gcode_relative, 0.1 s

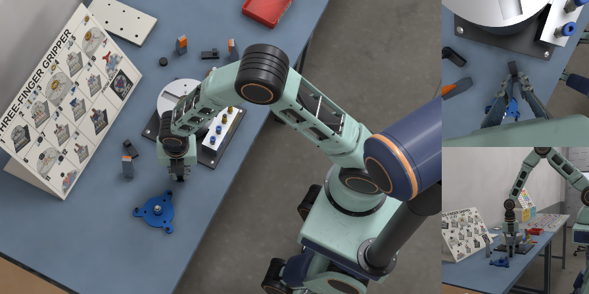R 454 106 38, 0 0 -100, -86 -51 0, 13. Base. Camera 49 682 1849, 17 -35 -92, -89 -47 1

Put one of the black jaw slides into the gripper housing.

G91 G1 X0.0 Y0.0 Z10.0 A0.0 B0.0 C0.0 S0.2
